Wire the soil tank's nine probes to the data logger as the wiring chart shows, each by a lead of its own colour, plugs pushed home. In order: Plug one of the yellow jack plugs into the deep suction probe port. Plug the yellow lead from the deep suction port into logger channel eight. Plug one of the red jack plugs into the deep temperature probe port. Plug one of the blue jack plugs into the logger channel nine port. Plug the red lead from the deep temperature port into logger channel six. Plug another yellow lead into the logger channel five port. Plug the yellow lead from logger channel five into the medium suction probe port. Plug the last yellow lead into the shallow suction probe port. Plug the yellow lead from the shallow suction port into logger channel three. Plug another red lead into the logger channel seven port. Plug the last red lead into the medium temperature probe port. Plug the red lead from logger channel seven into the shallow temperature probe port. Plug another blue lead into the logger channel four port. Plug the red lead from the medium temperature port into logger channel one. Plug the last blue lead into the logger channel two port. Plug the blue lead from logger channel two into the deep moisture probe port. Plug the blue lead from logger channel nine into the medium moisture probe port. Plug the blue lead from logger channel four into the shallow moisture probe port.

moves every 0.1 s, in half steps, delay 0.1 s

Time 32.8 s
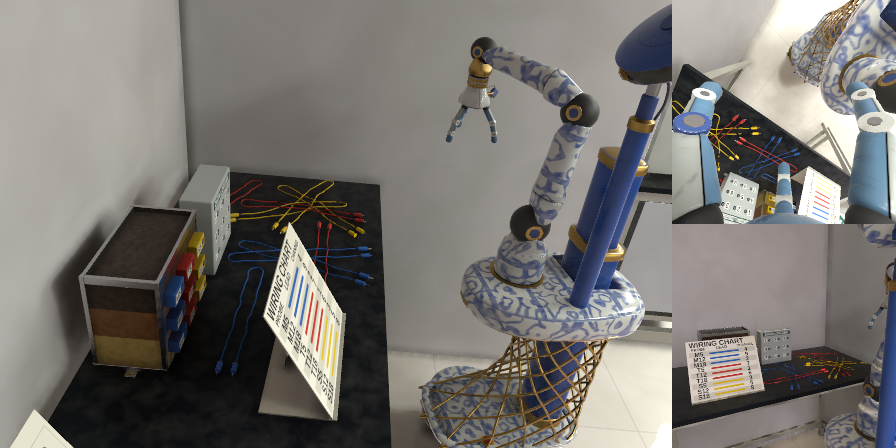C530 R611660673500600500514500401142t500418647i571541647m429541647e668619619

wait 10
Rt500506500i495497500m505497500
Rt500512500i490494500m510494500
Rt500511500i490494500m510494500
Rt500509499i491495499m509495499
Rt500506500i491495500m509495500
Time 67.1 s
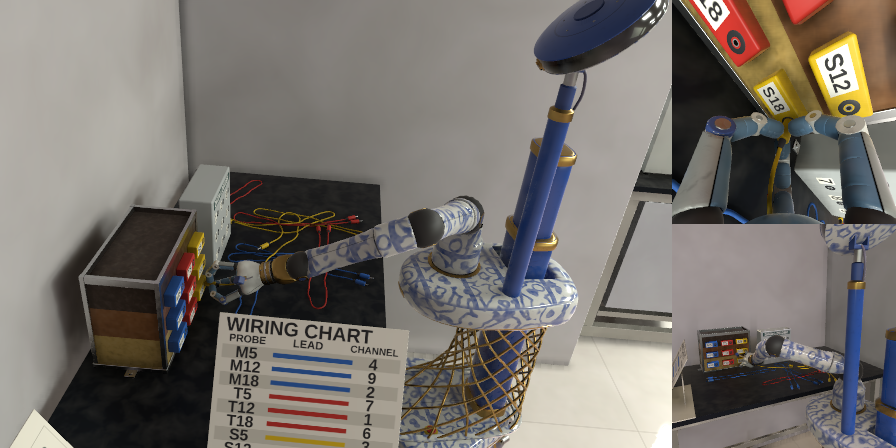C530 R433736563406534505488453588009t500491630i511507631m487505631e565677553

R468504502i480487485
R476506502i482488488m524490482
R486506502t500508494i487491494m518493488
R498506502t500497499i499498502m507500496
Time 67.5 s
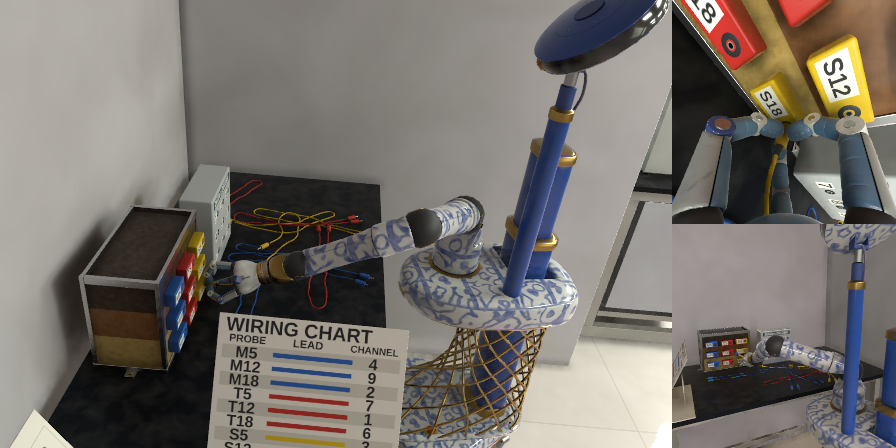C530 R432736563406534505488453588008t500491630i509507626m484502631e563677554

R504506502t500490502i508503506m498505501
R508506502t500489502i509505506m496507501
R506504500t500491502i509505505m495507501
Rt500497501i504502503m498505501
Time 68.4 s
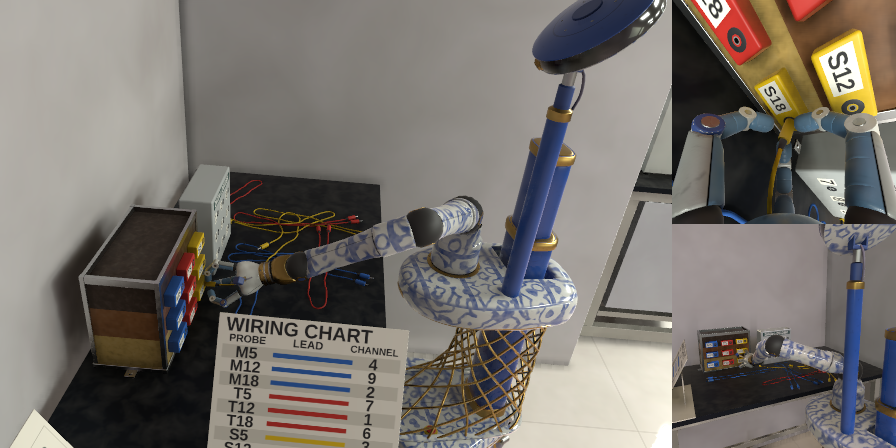C530 R433737563406534505488453588026t500479633i518510632m482511633e565676553

R528486500
R544472500
R550458500
R548454518500496496500
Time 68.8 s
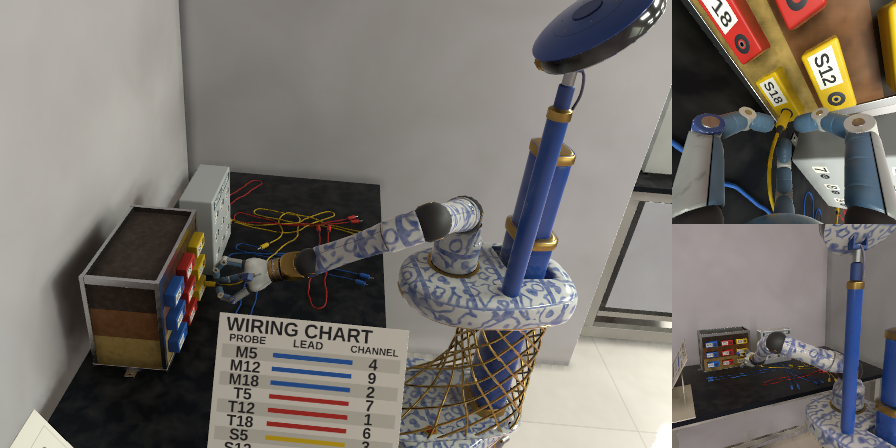C530 R441731563406534505488453587025t500479633i518510633m482511633e572669552

R542458552500484488500
R533478588502472478500
R521500610504462472500e435376686
R513510614504458470500e435410698
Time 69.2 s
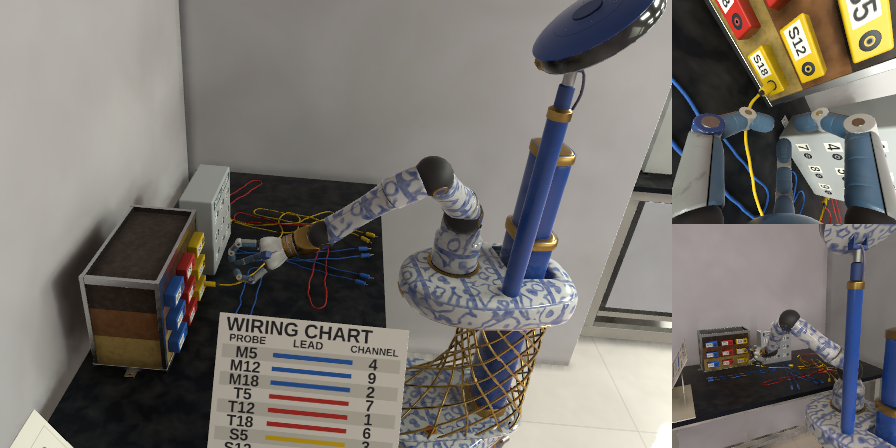C530 R449727578412546490467455583025t500479633i518510633m482511633e565643578

R511510610506460472500
R511508604508462474500
R511510604510462476500e473486634
R509512608512462476500e475504588
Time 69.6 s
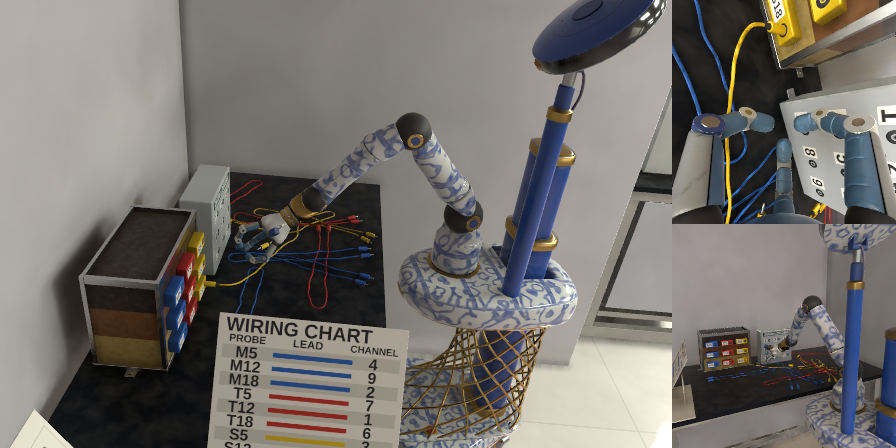C530 R451729599427561469438460567025t500479633i518510633m482511633e558635611

R509516612514460474500e466520550
R511520622516458472500e454534536
R513522626520458472500
R513520620520460474500
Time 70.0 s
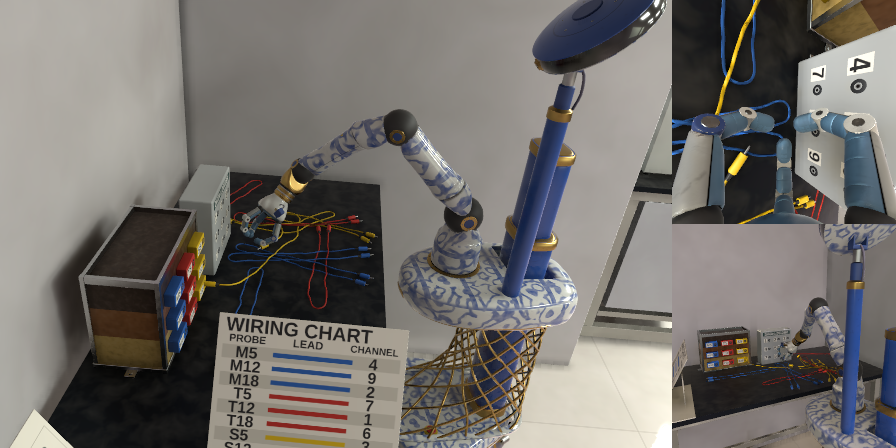C530 R454733620447574459417466545025t500479633i518510633m482511633e552639618

R511518602518466478500
R509514582516474484500
R504508552512482492500
R502502524
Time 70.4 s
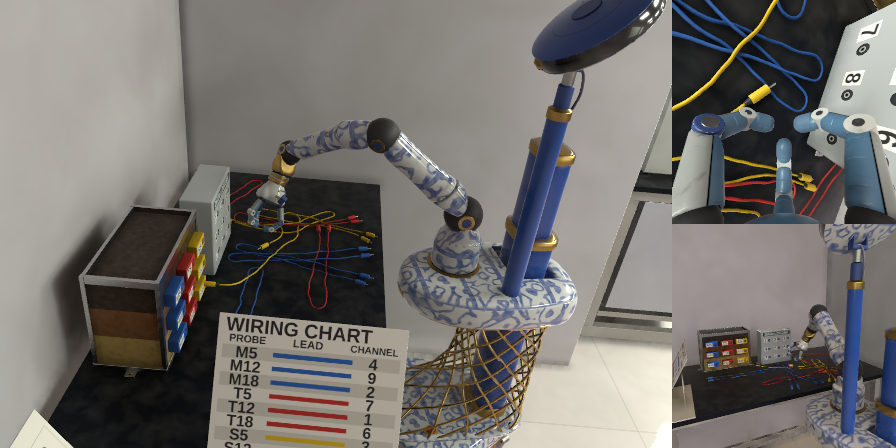C530 R457736640468585458405474519025t500479633i518510633m482511633e542649627

hold
R500500500
hold
R500500500
hold
R506506488500502500500
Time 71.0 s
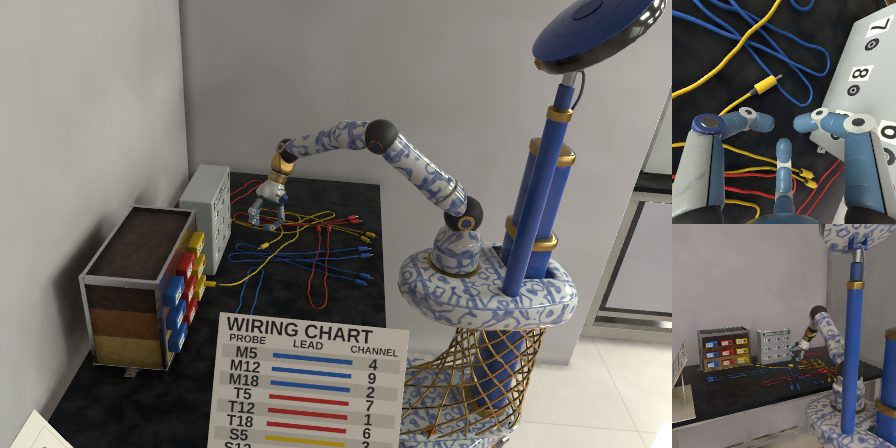C530 R458736641469586459405474518025t500479633i518510633m482511633e541649627

R512514474500504500500
R520522460500508500500
R522524456500510500500
R520528462500508498500
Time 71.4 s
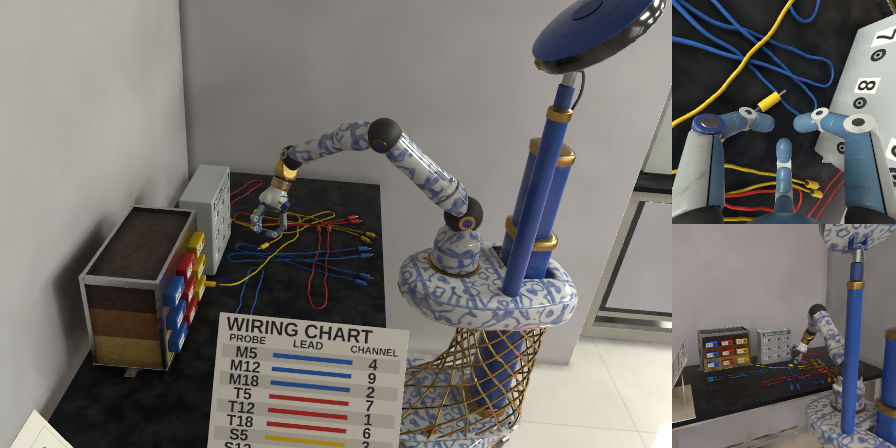C530 R460740635467586460406474522025t500479633i518510633m482511633e543647624

R514530474
R508528486500502500500
R502524494t500502500i499499500m501499500
R500518500t500505500i496497500m504497500
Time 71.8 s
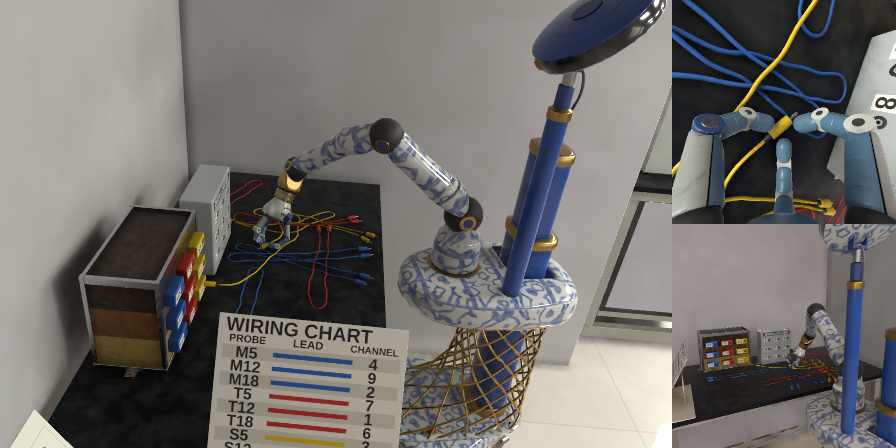C530 R463746630466586461407474525025t500479633i518510633m482511633e544646620

R500510500
R498510500t500504500i496498500m504498500
Rt500504500i499500500m504498500
R498510500t500500499i497499499m502499499
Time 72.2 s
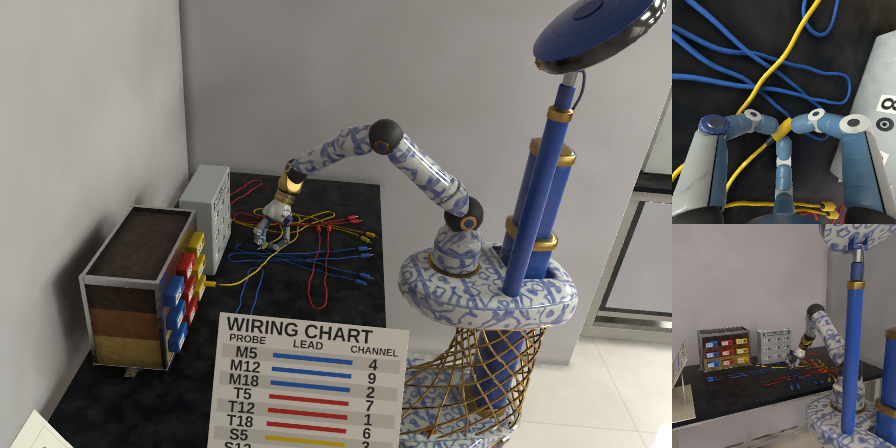C530 R463747630466586461407475525016t500486632i515509632m486508633e543647621

Rt500502499i494497498m505497497
Ri494496498
hold
hold
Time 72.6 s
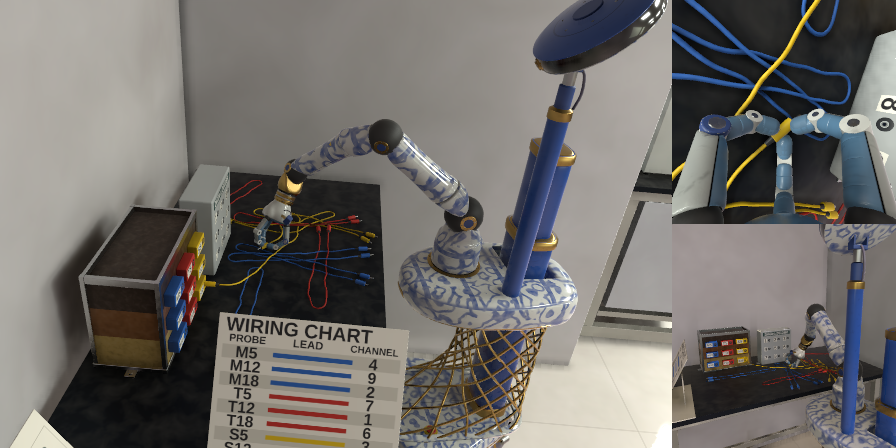C530 R463747630466586461407475525014t500486632i514508631m488508632e543647621

R500486500
R500460500500502500500
R500438498494508506500
R500436494486516514500i499500500m502498498
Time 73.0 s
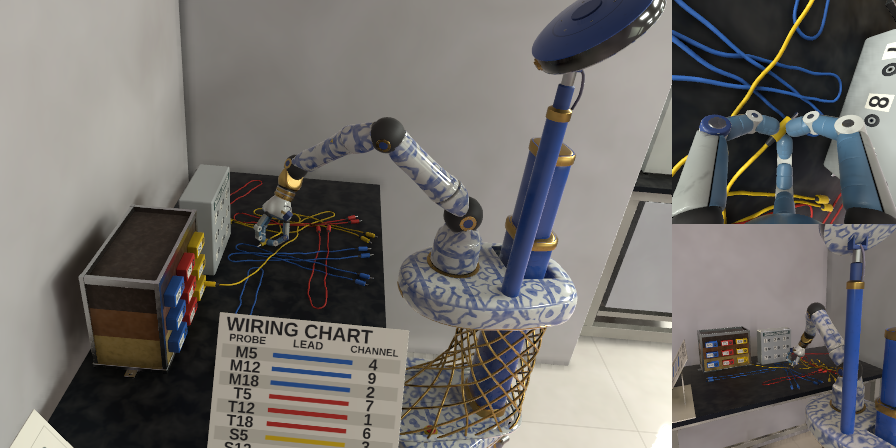C530 R463740629464585461408473528010t500486632i510505630m488508632e547643620

R498454488476526524500
R498472484470534532500
R498482484472536536500
R498482482474538538500
